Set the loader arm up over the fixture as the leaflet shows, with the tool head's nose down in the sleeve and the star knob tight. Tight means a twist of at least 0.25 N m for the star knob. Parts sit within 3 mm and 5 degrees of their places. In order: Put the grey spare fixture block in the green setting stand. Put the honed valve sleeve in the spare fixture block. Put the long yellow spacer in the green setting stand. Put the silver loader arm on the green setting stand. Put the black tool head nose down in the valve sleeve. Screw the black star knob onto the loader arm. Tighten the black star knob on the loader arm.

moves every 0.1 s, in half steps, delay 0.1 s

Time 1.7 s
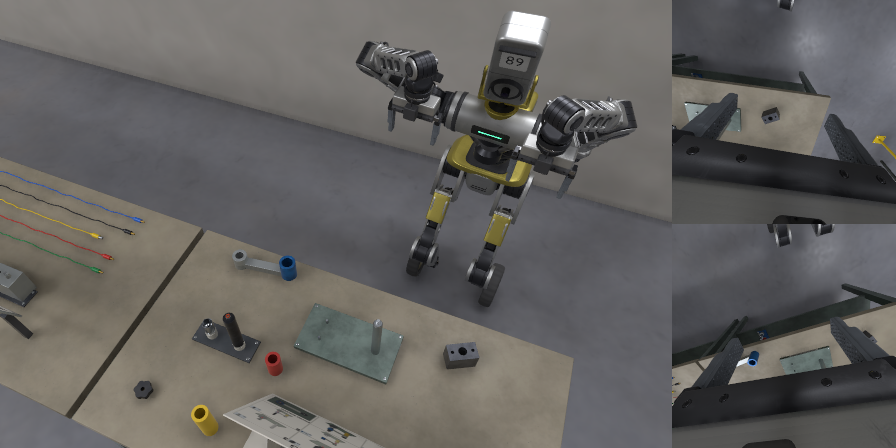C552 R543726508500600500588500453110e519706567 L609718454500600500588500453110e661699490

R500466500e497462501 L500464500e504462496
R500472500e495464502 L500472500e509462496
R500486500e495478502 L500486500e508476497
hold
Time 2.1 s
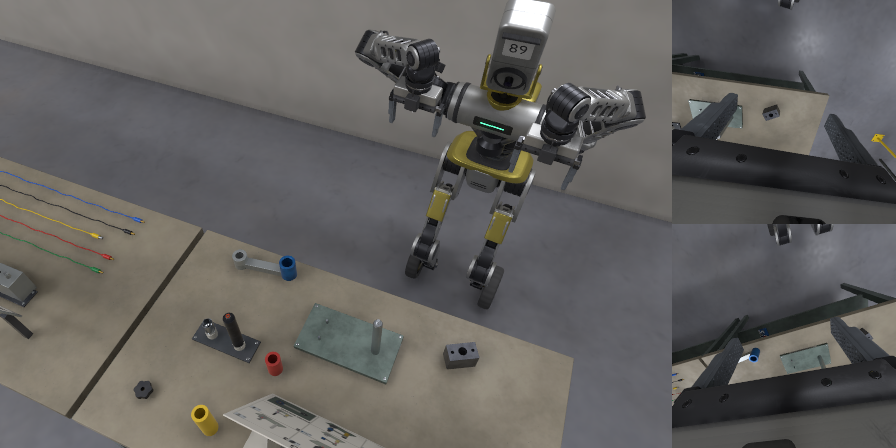C552 R543720508500600500588500453110e518699567 L609713454500600500588500453110e662692489

hold
hold
hold
hold
B502500495
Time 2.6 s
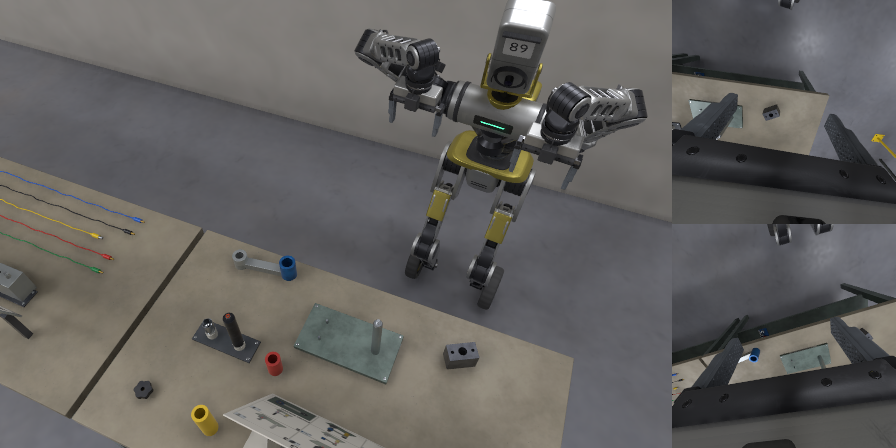C552 R543721508500600500588500453110e518699567 L609713454500600500588500453110e662692489

B504500487
B507500479
L498500499 B510500471
L498500499 B513499463
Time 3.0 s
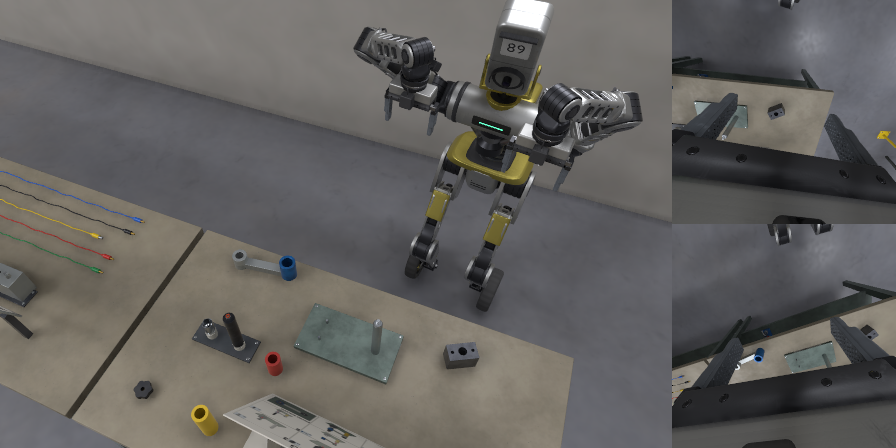C552 R538720511500600500585500448110e517699571 L601712453500600500585500448110e656692484

R497500501 B516499455
B518499448
L497500501 B520499442
B522499437
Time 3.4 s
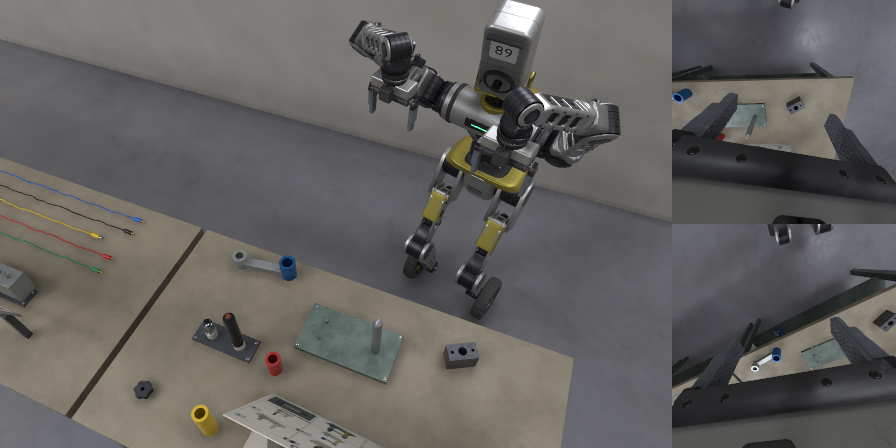C552 R525720518500600500576500435110e514699581 L578713451500600500576500435110e638692474

B523499432
B525498427
B526498423
B527498421
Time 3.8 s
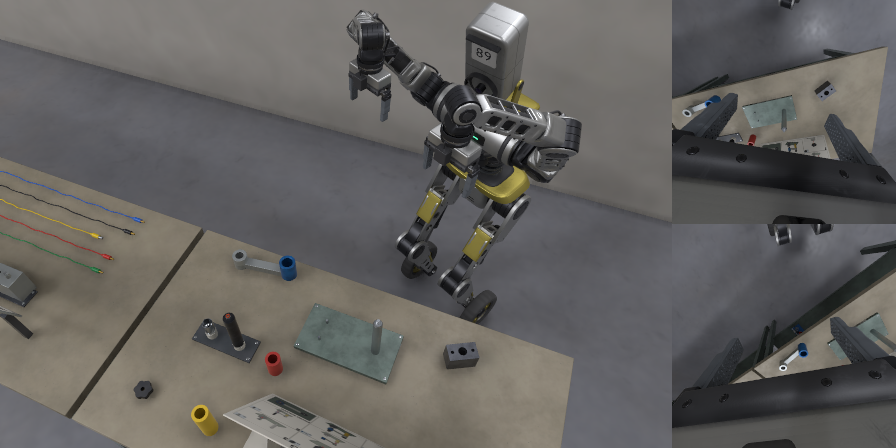C552 R510720532500600500560500420110e513699596 L547713455500600500560500420110e610692464

B528498420
L500500500 B528498419
R499500502 B528498418
B527498419
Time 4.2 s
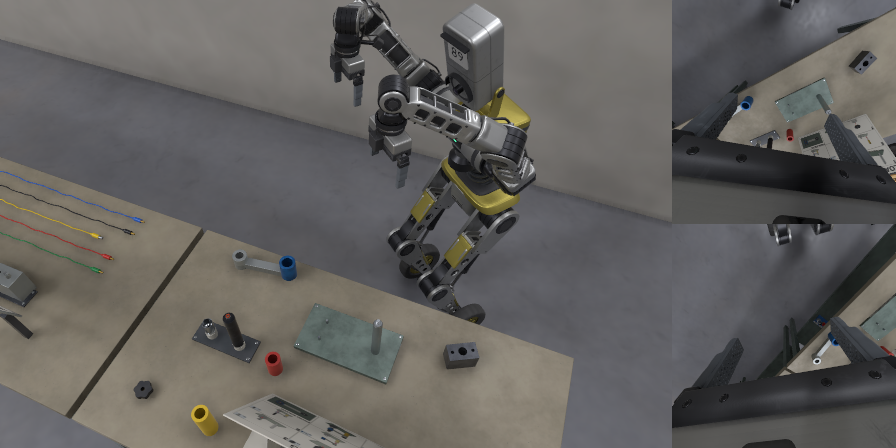C552 R497721551500600500539500408110e515699612 L514713467500600500538500408110e577692460

B527498421
B526498424
B525498427
B524499432
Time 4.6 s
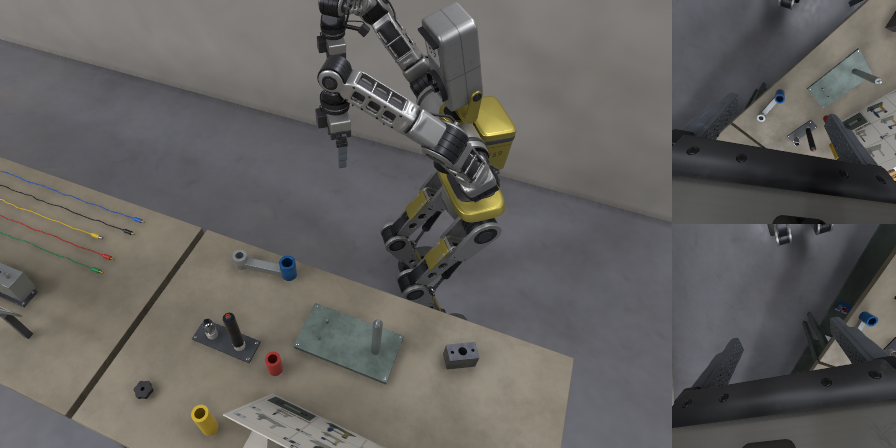C552 R489721571500600500516500401110e521699626 L486713485500600500516500401110e546692464

B522499437
B520499442
R501500498 B517499448
B515499456
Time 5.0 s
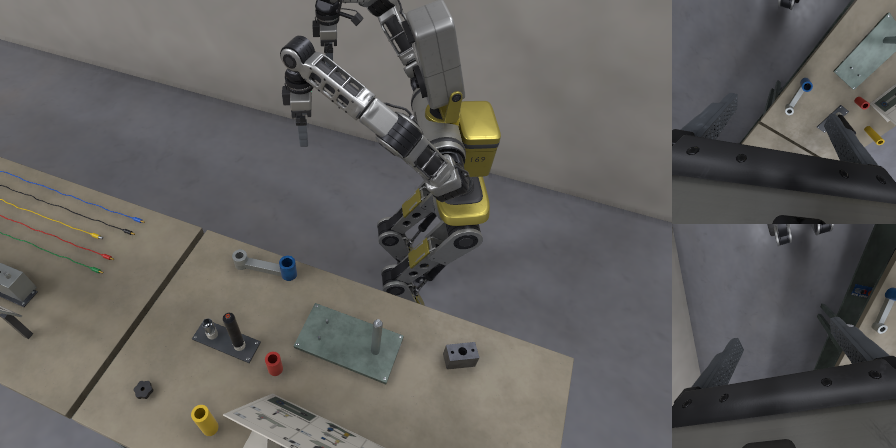C552 R487721587500600500498500400110e528699636 L468713504500600500498500400110e523692472

B513499463
L501500498 B510500471
L501500498 B507500479
R501498498 B504500487
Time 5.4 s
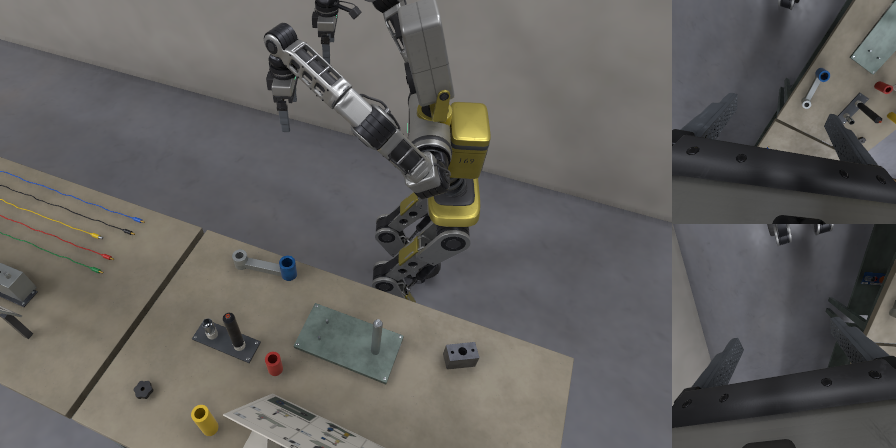C552 R487721596500600500489500401110e532699640 L460713514500600500489500401110e512692478

L502498496 B502500496
L501500498 B506500508
B516500521
R495502497 L496502498 B528501534
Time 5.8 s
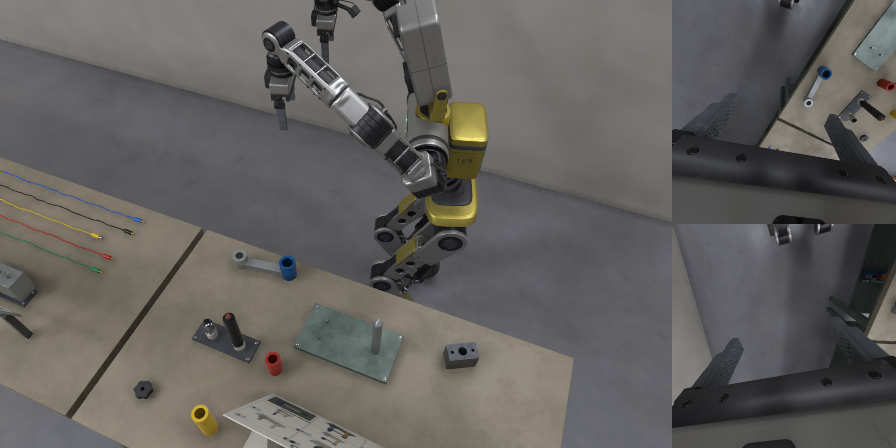C552 R483720595500600500491500400110e527699640 L459712512499600500490500400110e511692477

B538502546
B545502556
L499500497 B551503564
B556504570
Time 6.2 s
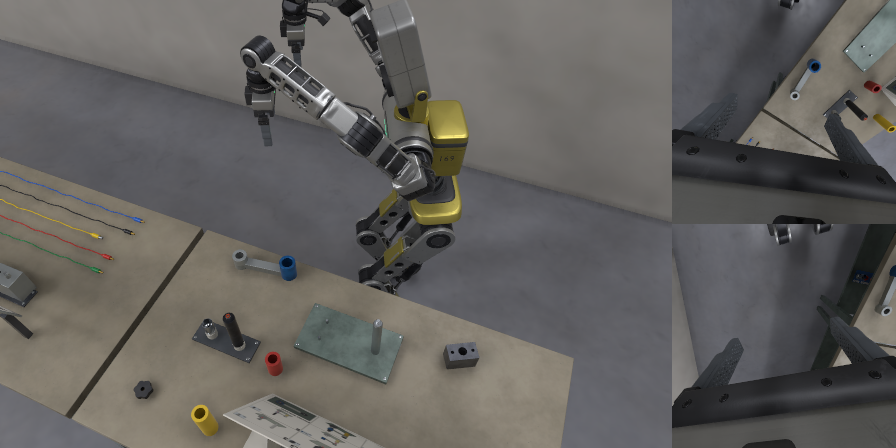C552 R456720580500600500507500400110e493699631 L446712495500600500507500400110e504692468

B559504573
R497500496 B559504574
L501500498 B557504572
B553504568
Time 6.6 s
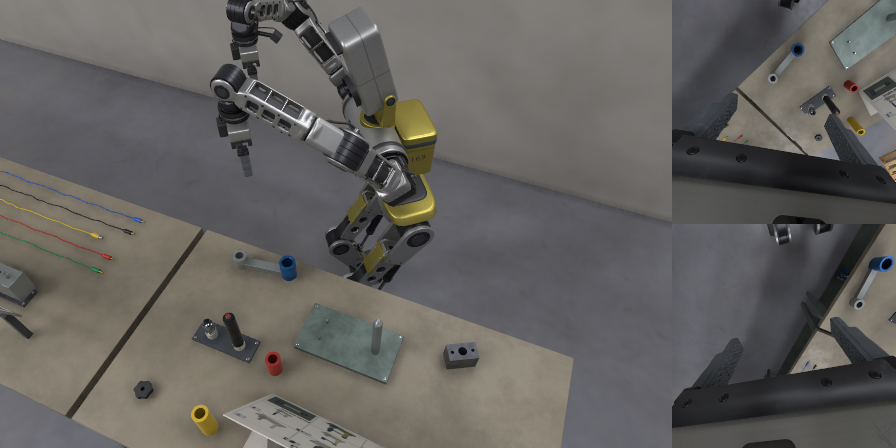C552 R425720553501600500529500404110e450699611 L434713468500600500529500404110e497692455

B548503561
B541502552
B532501541
R503500504 L503498504 B522501528
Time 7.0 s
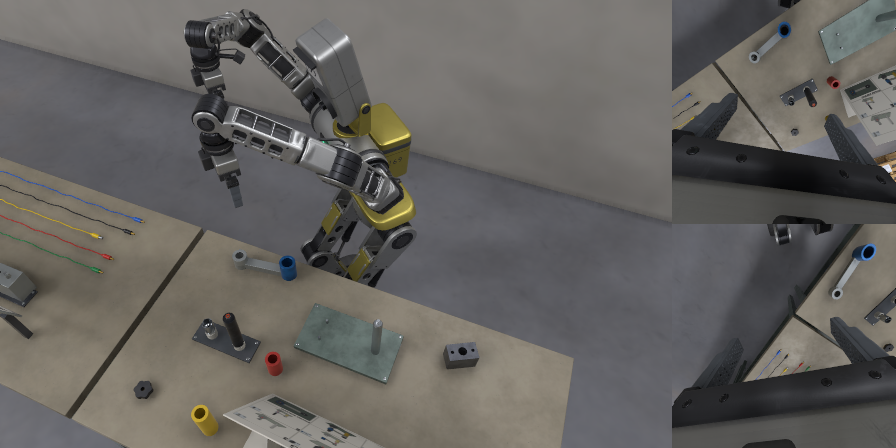C552 R406721527501600500545500411110e422699591 L430713445500600500545500411110e494692444

L503498504 B512500515
R504498504 L500498504 B503500506
R502498505 B499500507
B499500514
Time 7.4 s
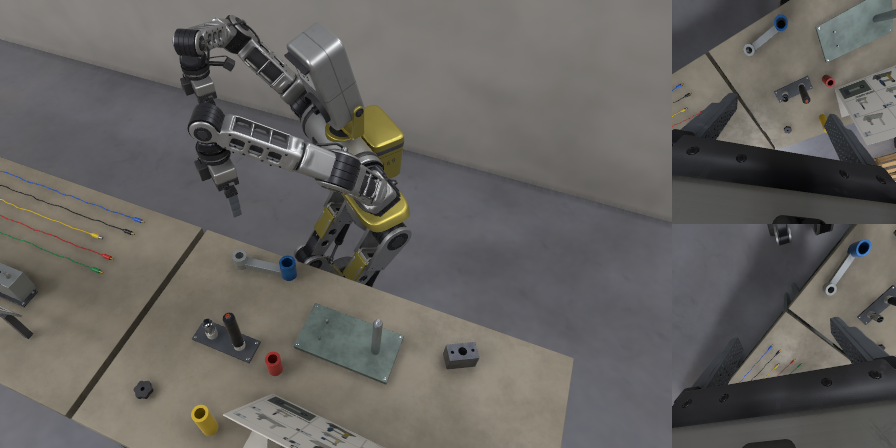C552 R405720525500600500548500412110e417699587 L431712443500600500548500412110e494692443

B500500524
B501500532
R501500498 L503500499 B501500539
L503500499 B500500546
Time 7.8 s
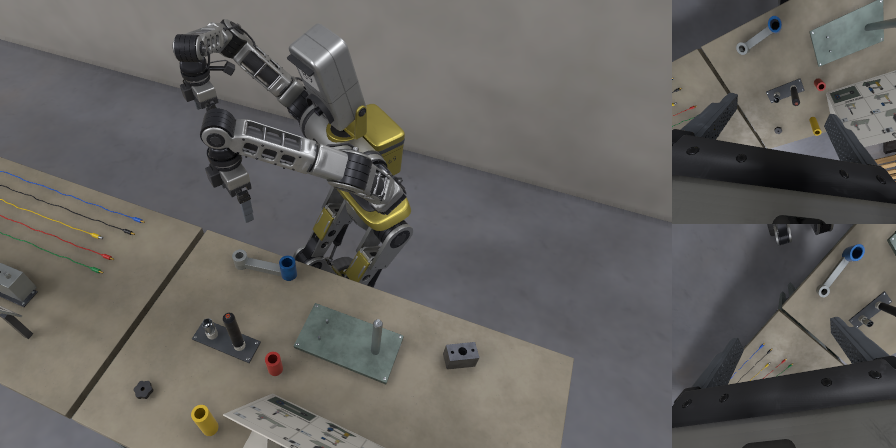C552 R406720516500600500555500417110e413699579 L439713436500600500555500417110e502692442

R501500498 B500500553
B500499559
R501500498 B500499564
L500500500 B500500569
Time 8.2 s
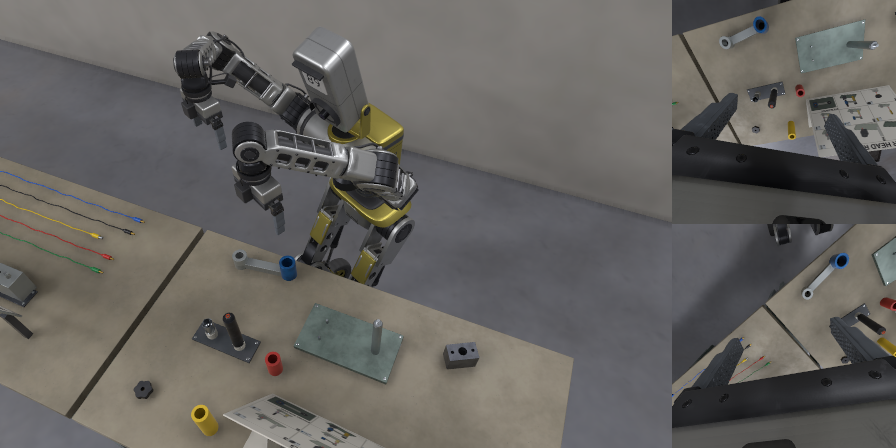C552 R411720498500600500569500428110e406699562 L457713426500600500569500428110e518692443

B500501573
R501500498 L503500499 B500500576
B500500579
B500500581
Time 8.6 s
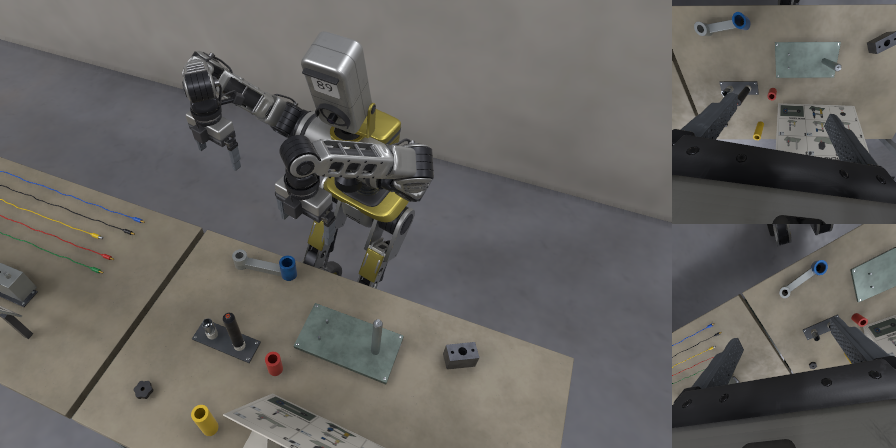C552 R421720477500600500584500446110e402699538 L483713418500600500584500446110e539692448

B500500582
B500500582
B500500581
B500500580
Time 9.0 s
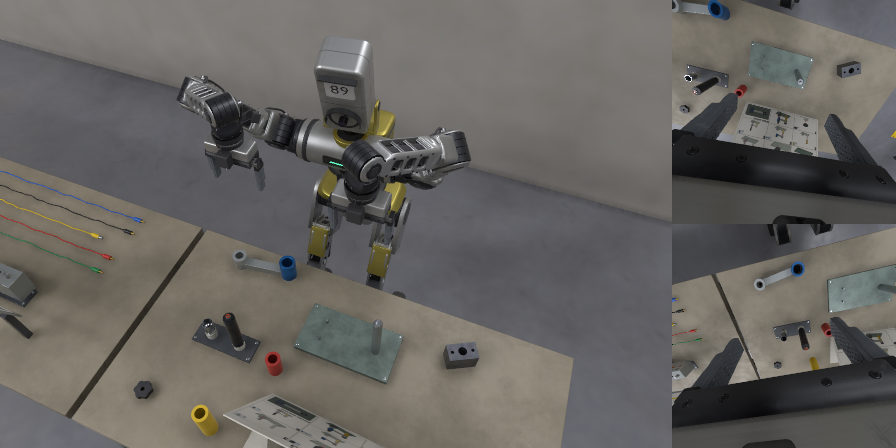C552 R437720458500600500595500468110e404699512 L512713416500600500595500468110e559692459

B500500577
B500500574
B500500571
B500500566
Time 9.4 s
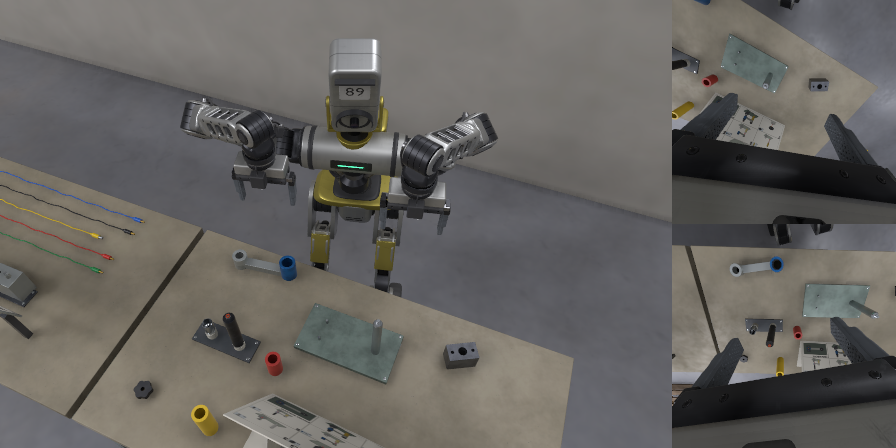C552 R456720444500600500600500491110e411699489 L538713420500600500600500491110e574692473

B500500561
B500500555
B500500548
B500500541
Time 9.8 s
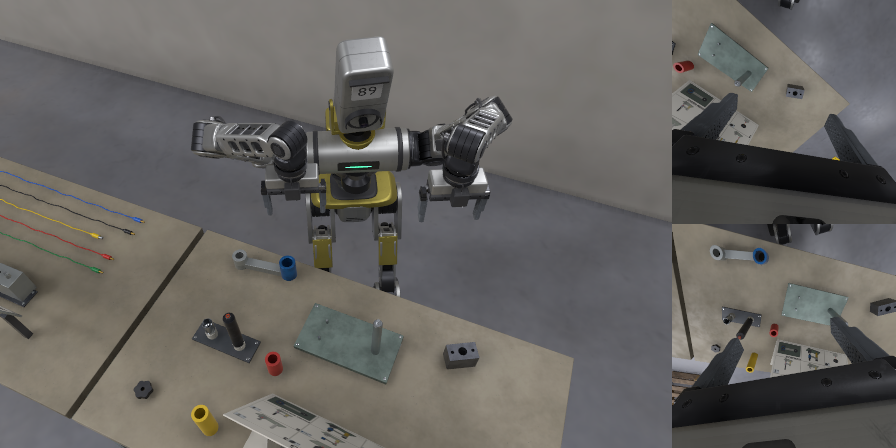C552 R472720437500600500600500508110e420699473 L557713428500600500600500508110e583692485

R497500501 L498500499 B500500534
B500500527
L498500499 B500500519
B500500511
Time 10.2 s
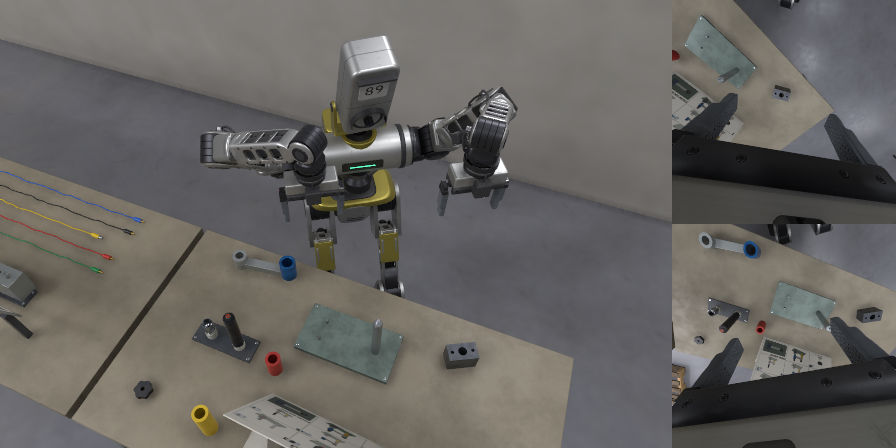C552 R480720435500600500599500517110e425699466 L566713432500600500599500517110e587692492

L498500499
hold
hold
hold
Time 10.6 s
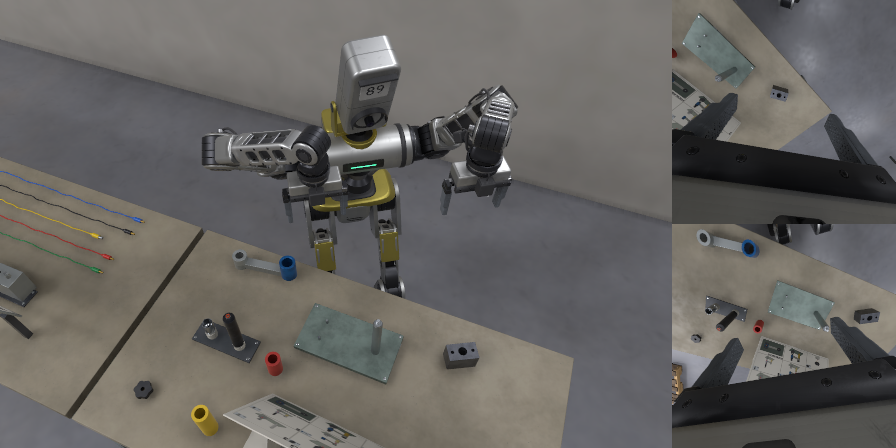C552 R481720434500600500599500517110e425699466 L566713432500600500599500517110e587692492

R475522514502504501500e468502520 L503536490502492501500
R448544528502510501500e437512533 L506572479504482502497
R433556532504518500500e422530531 L505592471506472501500
R428562529507522499490e420542525 L506598470508464502492
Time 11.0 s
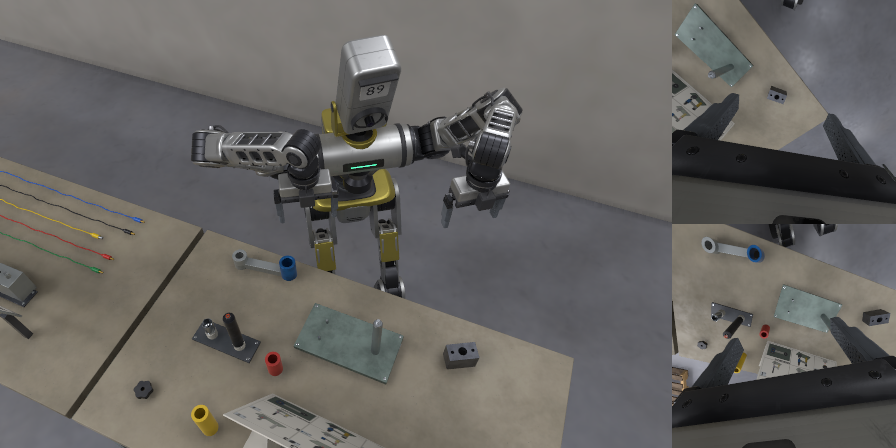C552 R471728439500600502600500510110e414702471 L567725429499600503596500529107e591695491

R423568524509526500500e423550524 L507602468509460504500
R423570520509528500491e429556525 L507602468508456506493
R426570515509530500500 L507600468508452506500e526546466
R427570508509532500490 L506600465510448507492e531558460
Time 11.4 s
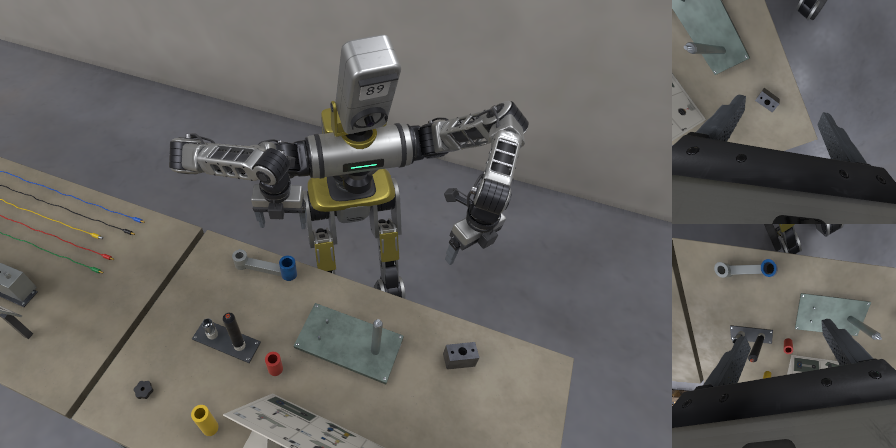C552 R455744444502600508599499489090e398715477 L568748422494599508581500559092e595702484

R427572504510534498500 L507600463509448509500e530562461
R428574498510534498491 L507600463506448510493e525558468
R430572492510534498500 L505598462506446510500e524562470
R432572489510534498491 L506598461506446510497
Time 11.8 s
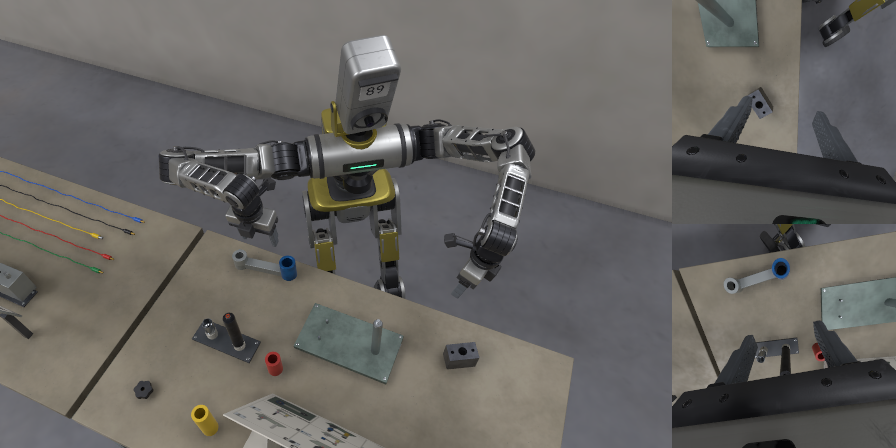C552 R439760444506599515593499463071e387730483 L570770413483598510551500586077e601716477

R435574483511534496500 L507600459504450511500
R435574479509534496494 L508598457502452510500
R436572471507534495500 L506598456501454512500
R439574465507532495500 L506598456501456512500
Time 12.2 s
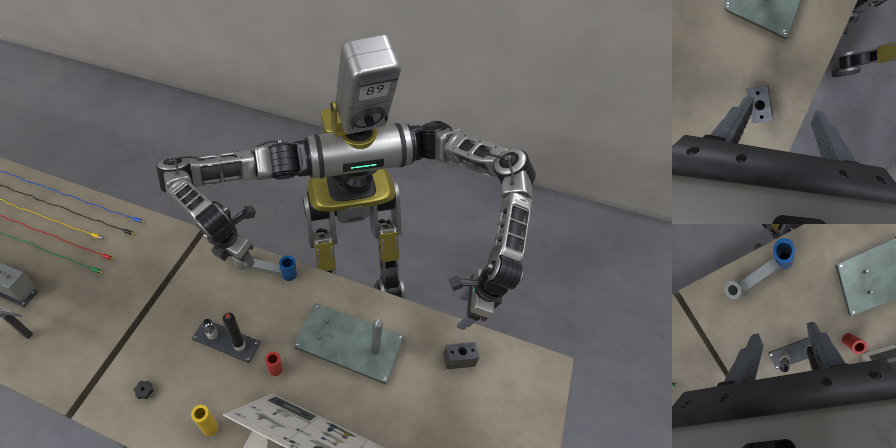C552 R423778438516597519578499438056e382744488 L571795403470595504512500599074e603728471

R441574462506532496500 L508598457500460509500
R443574458506530496500 L507596459499466506500
R447572454505528494500 L507582468498480504500
R450572448503526495500e504502478 L504562479499492502500
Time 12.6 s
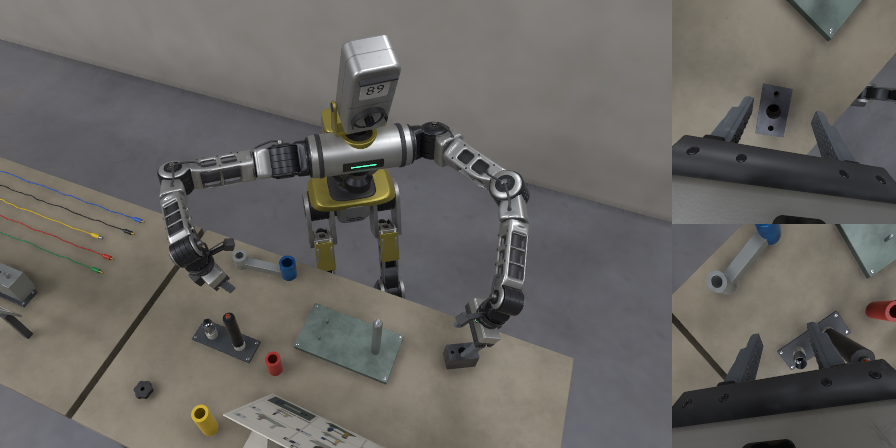C552 R412793430524595520564500423056e382747488 L573812396466594498491499600074e601742466

R454572444502524496500e511498470 L501532489
R459572444502520496500e516494459 L501510498
R469562454e517500457
R483550467498504499500e513506469
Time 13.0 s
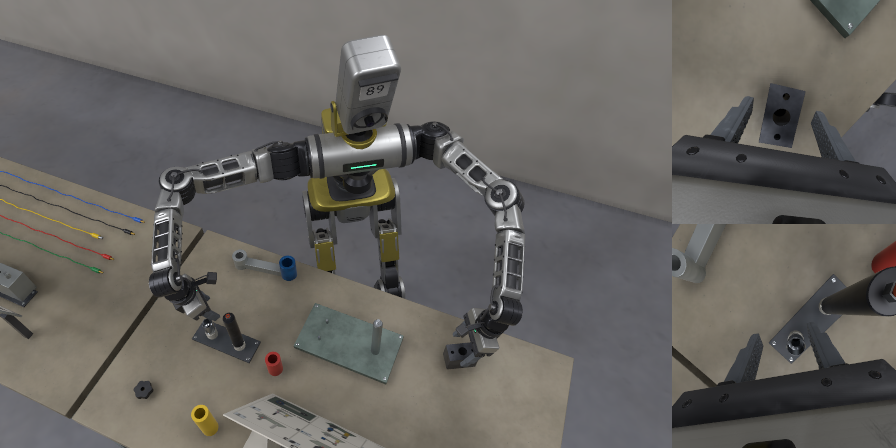C552 R402809418529594519553501415056e385747480 L573817395466594497490500600074e600745465

R494528481
R499508493
hold
hold
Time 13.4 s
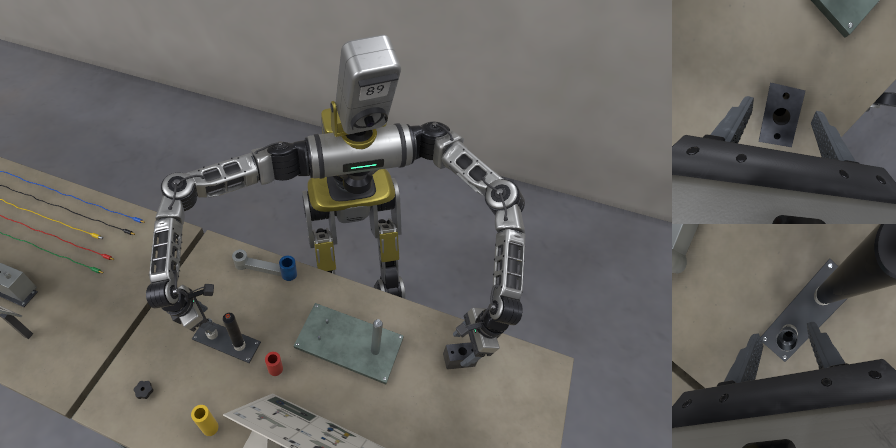C552 R402812417529594518552500415056e386747478 L573816395466594497490500600074e600745465

L498518499
L498536499
L500544500499500502500
L501538498499500502482
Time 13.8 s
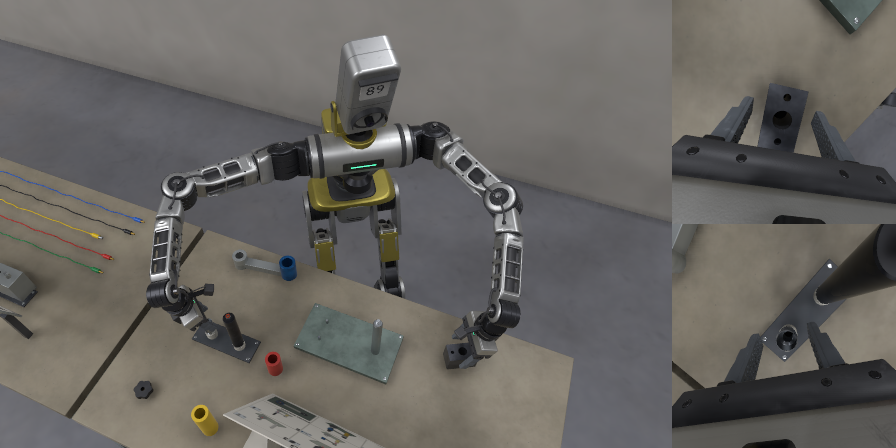C552 R402812417529594517552500415056e386747478 L573824394466594497490500600073e599748464

L500526500
L500510500
L500502500
hold
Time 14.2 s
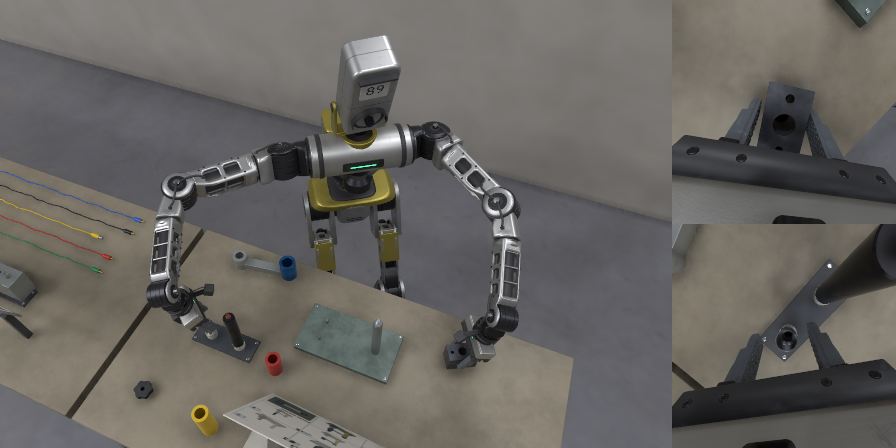C552 R402812417529594517552500415056e386747478 L573826394465594497491500600056e599751464

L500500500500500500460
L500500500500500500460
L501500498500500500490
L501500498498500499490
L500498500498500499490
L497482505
